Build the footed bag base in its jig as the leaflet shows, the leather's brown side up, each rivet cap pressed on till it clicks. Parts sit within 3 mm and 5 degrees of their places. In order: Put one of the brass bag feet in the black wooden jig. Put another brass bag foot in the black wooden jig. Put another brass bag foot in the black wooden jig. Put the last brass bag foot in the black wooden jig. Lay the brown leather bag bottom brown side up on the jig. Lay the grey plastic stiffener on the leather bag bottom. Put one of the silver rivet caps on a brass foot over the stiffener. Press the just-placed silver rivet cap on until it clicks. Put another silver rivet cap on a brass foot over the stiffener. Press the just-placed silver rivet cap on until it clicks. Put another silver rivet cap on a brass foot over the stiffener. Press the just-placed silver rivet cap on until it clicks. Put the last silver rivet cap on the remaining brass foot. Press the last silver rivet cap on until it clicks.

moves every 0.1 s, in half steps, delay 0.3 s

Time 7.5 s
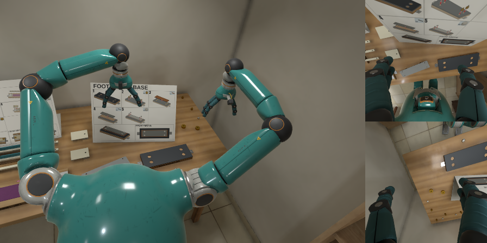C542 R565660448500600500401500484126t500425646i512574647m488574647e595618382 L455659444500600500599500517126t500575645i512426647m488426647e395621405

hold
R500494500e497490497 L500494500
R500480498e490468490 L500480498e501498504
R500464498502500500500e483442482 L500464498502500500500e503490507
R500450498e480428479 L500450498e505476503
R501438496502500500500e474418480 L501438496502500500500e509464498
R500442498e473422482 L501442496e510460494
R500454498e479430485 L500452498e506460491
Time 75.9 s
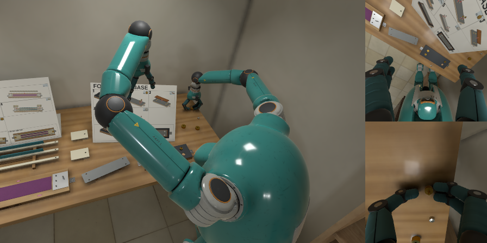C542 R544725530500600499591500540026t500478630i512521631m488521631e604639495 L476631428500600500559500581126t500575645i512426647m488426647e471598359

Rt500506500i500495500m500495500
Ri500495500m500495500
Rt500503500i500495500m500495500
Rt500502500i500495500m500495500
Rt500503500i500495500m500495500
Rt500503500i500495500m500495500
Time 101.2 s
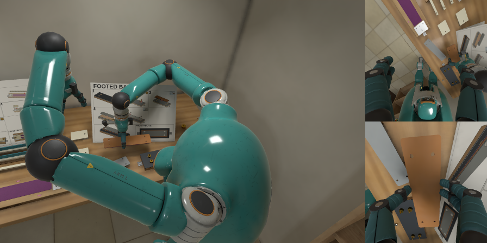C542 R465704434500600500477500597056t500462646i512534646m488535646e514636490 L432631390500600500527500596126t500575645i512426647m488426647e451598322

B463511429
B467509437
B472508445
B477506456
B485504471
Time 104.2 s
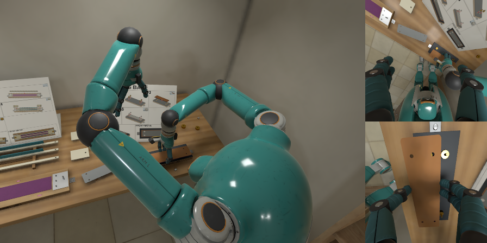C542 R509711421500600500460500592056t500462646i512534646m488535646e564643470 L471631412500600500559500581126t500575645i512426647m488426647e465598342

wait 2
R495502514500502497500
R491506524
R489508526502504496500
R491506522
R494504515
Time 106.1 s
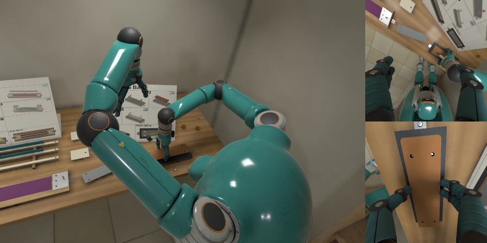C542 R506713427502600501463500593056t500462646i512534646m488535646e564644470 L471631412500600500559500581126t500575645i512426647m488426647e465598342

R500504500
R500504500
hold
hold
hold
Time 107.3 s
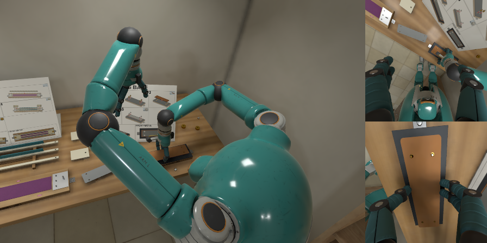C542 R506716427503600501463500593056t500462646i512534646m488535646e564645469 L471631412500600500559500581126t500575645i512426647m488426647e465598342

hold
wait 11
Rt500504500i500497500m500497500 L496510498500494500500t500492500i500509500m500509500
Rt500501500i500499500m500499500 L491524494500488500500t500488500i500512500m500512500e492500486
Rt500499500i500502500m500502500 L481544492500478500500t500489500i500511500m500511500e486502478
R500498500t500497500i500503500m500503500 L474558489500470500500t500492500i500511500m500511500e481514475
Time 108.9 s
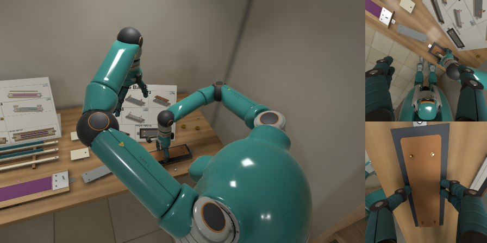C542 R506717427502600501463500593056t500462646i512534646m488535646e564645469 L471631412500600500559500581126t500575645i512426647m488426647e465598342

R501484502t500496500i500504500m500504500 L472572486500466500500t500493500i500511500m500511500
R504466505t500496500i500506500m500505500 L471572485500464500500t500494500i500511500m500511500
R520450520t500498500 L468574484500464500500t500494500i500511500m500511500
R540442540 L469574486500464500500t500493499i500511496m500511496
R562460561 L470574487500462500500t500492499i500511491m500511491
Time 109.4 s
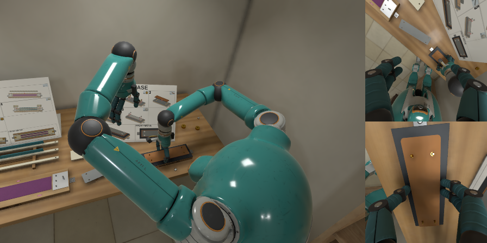C542 R506715427502600501463500593062t500458646i512537647m488538647e564645470 L466643410500600500541500591098t500560646i512444647m488444647e461601337

R573486573 L470574487500462500500t500492500i500512487m500512487
R576498578 L469574486500464500500t500491496i500505493m500505493
R575498579498500501500 L469572486500464500500t500491493i500503494m500503494
R572500581e601466511 L469574486500464500500t500491489
R570500585 L469574486501464502500t500495493
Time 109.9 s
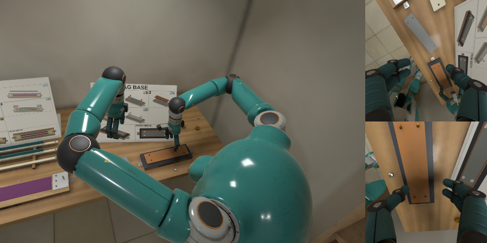C542 R520705441502600501463500593068t500457646i512542646m488541647e586635478 L457665405500600499503501600065t500547645i512465636m488465636e455613331

R562500591 L469574486501464502500t500497494
R551498597 L469572486502462499500t500498498
R541498600500500500500 L469574486502462499500t500498502i500503500m500503500
R531498604 L471574485500464500500t500501501i500500501m500500501
R521498607501500502500 L472572486500466500500t500499498i500499500m500499500
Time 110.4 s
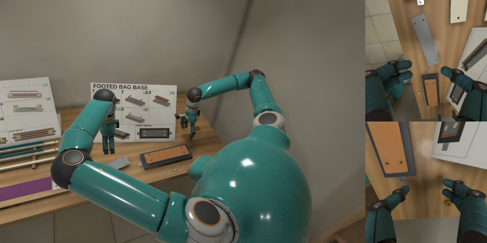C542 R537705461501600501463500593068t500457646i512542646m488541647e606629479 L449683402500600500473500596053t500536634i512467632m488467632e452620328

R512498609 L474570489500470500500i500499500m500499500
R504498608 L482556493500480500500
R501498600 L493536498t500500499
R500498576 L499520498501498502500
R500498550 L500510500
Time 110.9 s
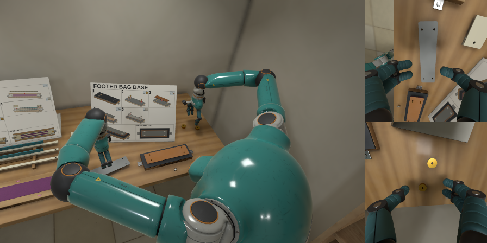C542 R544704489500600500463500593068t500457646i512542646m488541647e615626477 L442703398501600500444500583051t500535632i512467633m488467633e451630325

R499500521
hold
hold
R500500500
hold
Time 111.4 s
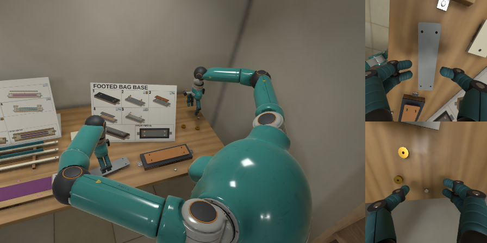C542 R544704507500600500463500593068t500457646i512542646m488541647e611629478 L441708398500600500441500580051t500534632i512467633m488467633e451633325

L500500500
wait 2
L500512500
L498524501
L496542501
L496550501
L496546501
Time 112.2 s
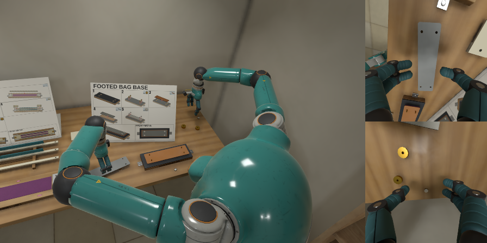C542 R544704507500600500463500593068t500457646i512542646m488541647e611629478 L441710398500600500441500581051t500535632i512467633m488467633e451634326

L498534501
L500524500
L500520500
hold
L500504500
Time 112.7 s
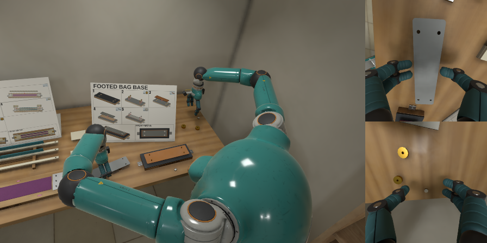C542 R544704507500600500463500593068t500457646i512542646m488541647e611629478 L440721398500600500441500581051t500535632i512467633m488467633e452640328

hold
Lt500495498i500505498m500505498
hold
hold
Lt500501501i500499500m500499500
Lt500499500i500500501m500500501
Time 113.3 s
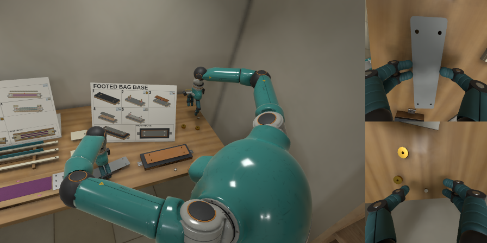C542 R544704507500600500463500593068t500457646i512542646m488541647e611629478 L440723398500600500441500580046t500532631i512469632m488469632e452641328

hold
Lt500497498i500502499m500502499
Li500503498
hold
Li500502499m500502499
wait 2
L500500500t500495499i500504500m500504500
L500498500t500494498m500504499
Lt500493498
L500498500i500505499m500505499
L500496500t500492497i500506498m500506498
L500490500
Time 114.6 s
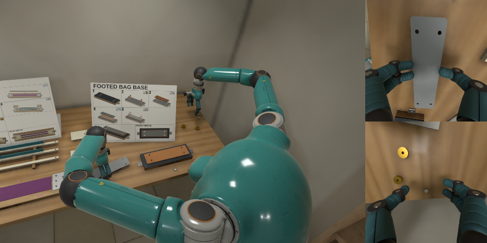C542 R544704507500600500463500593068t500457646i512542646m488541647e611629478 L440722398500600500441500581044t500532630i512470631m488470631e452641328

L500478500
L501466502
L518444507
L541432514499504498500
L568450524499506498500
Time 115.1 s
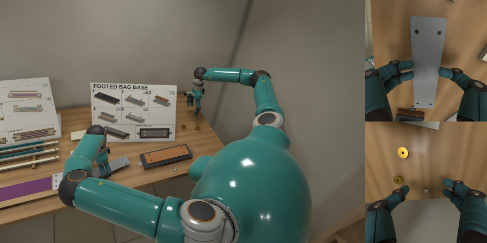C542 R544704507500600500463500593068t500457646i512542646m488541647e611629478 L440720398500600500441500581044t500531630i512470631m488470631e452640327

L591478531500508500500
L602494535500510500500
L601498534500510500500
L604500534499510498500
L604498534499510498500
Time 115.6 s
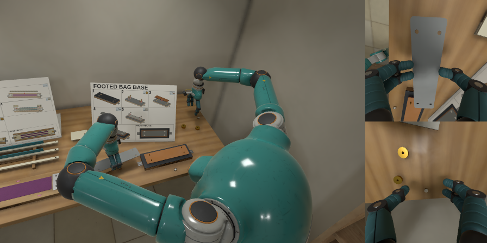C542 R544704507500600500463500593068t500457646i512542646m488541647e611629478 L456708404500600500445500583044t500531630i512470631m488470631e453633332

L602498535500510500500
L601500534502510499500
L601500534502510499500
L601502534500510500500
L594510532500508500500
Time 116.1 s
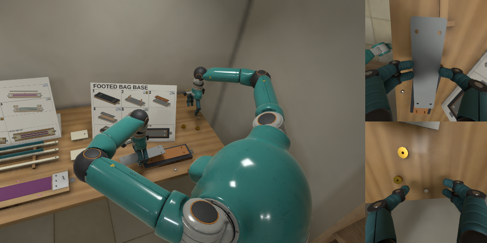C542 R544704507500600500463500593068t500457646i512542646m488541647e611629478 L484707413500600500453500588044t500531630i512470631m488470631e460634346

L578518526500508500500
L548524517
L520526507
L506520501
L500510500
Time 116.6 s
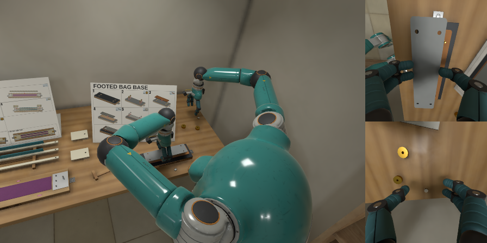C542 R544704507500600500463500593068t500457646i512542646m488541647e611629478 L506709421500600500459500591044t500531630i512470631m488470631e469636358

L500504500
hold
hold
hold
hold
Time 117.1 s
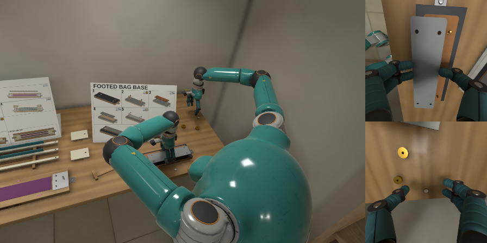C542 R544704507500600500463500593068t500457646i512542646m488541647e611629478 L509714422500600500460500592044t500531630i512470631m488470631e471639360

L493504508499500498500
L488508517
L489508521497500500500
L492506519
L492504513
L495502506
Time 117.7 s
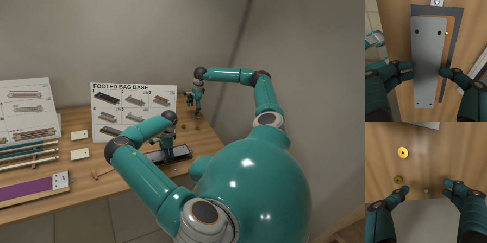C542 R544704507500600500463500593068t500457646i512542646m488541647e611629478 L507715424501600499460501592044t500531630i512470631m488470631e472639360

hold
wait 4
L500502500
L501504502
L501504502497502500500
L501504502
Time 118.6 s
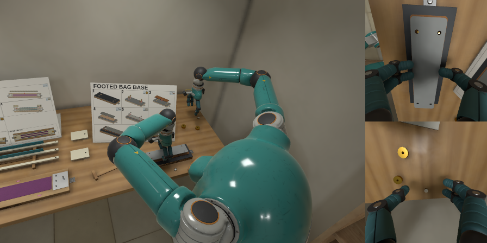C542 R544704507500600500463500593068t500457646i512542646m488541647e611629478 L506716426500600499460501592044t500531630i512470631m488470631e474640362

L498504501500500500500
L498504501
L500504500
L500504500
L500504500
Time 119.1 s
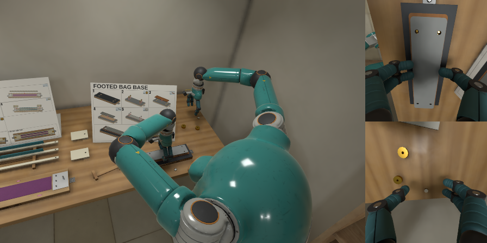C542 R544704507500600500463500593068t500457646i512542646m488541647e611629478 L506717427500600497461502592044t500531630i512470631m488470631e474641363

hold
hold
hold
hold
L500504500
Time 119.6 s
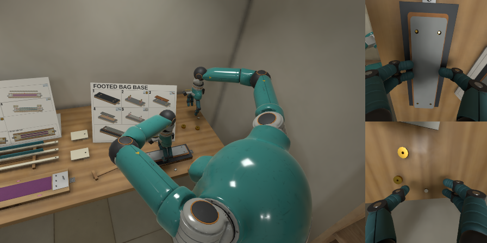C542 R544704507500600500463500593068t500457646i512542646m488541647e611629478 L506718427500600498460502592044t500531630i512470631m488470631e475642363

hold
L499504498
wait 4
Lt500496499i500503499m500503499
Lt500501500i500501500m500501500
Lt500502500i500498500m500498500
Lt500503500i500497501m500497501
Lt500503501
hold
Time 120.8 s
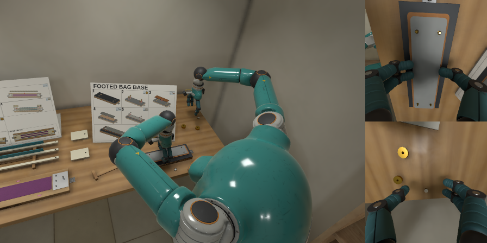C542 R544704507500600500463500593068t500457646i512542646m488541647e611629478 L506718427500600498460502592045t500532630i512470631m488470631e474642363

L500490500t500500501
L502474499
L503458498500508500500t500491499i500508499m500508499
L508448494500520500500t500487499i500512499m500512499
L514456489500530500500t500490499
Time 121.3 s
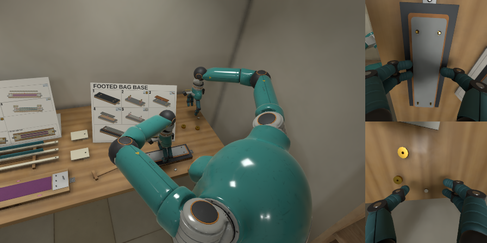C542 R544704507500600500463500593068t500457646i512542646m488541647e611629478 L506717427500600498460502592050t500535631i512467632m488467632e474642363

L518476487500536500500t500495499i500506499m500506499
L518494487500538500500t500498499i500504499m500504499
L518500487500540500500
L518502487500538500500t500498500
L518500487500538500500t500501500
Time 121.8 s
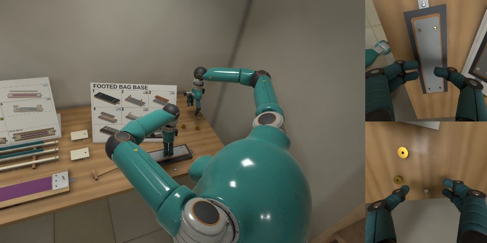C542 R544704507500600500463500593068t500457646i512542646m488541647e611629478 L509707424500600498483502599027t500523630i512479631m488479631e473635362

L518500487502538499500t500499499i500503499m500503499
L516500485502538499500i500501500m500501500
L518500484500540500500t500497499i500502499m500502499
L518500487500540500500t500499501i500499501m500499501
L518500487500538500500
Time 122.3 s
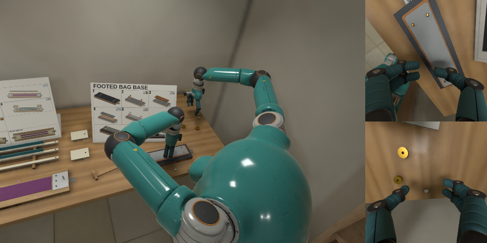C542 R544704507500600500463500593068t500457646i512542646m488541647e611629478 L514708420500600499522501597022t500521629i512482630m488482630e472635361

L516500485500538500500
L516500485502538499500
L518500487502538499500
L518500487500538500500
L518500487500538500500
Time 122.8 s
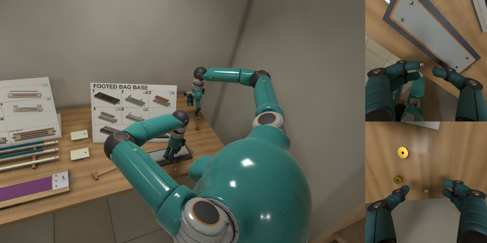C542 R544704507500600500463500593068t500457646i512542646m488541647e611629478 L519707416499600500556501583022t500520630i512481631m488481631e472634361

L516502485499538498500
L516506485499538498500
L516522488500534500500
L511546492500524500500
L506554495502512499500
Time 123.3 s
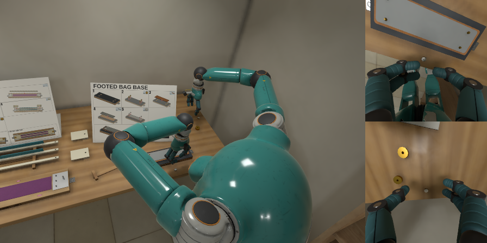C542 R544704507500600500463500593068t500457646i512542646m488541647e611629478 L523708413500600500581500558022t500520630i512481631m488481631e472634361

L503544498500504500500
L500528500500502500500
L500516500
L500508500
hold
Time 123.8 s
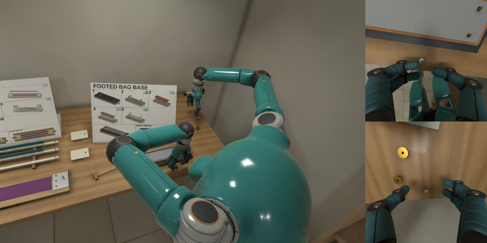C542 R544704507500600500463500593068t500457646i512542646m488541647e611629478 L525719412500600500588500548022t500520630i512481631m488481631e473641362

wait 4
L498502501
L497506500
L496510498
L494512499
L496512501
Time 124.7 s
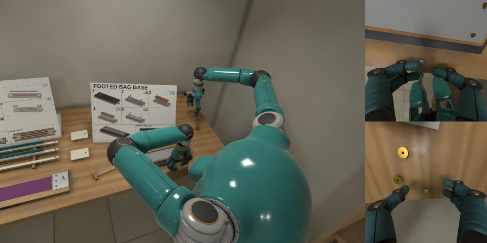C542 R544704507500600500463500593068t500457646i512542646m488541647e611629478 L525720412500600500588500548022t500520630i512481631m488481631e473641362

L497512500
L499512498
L497512500
L497510500
L500510500
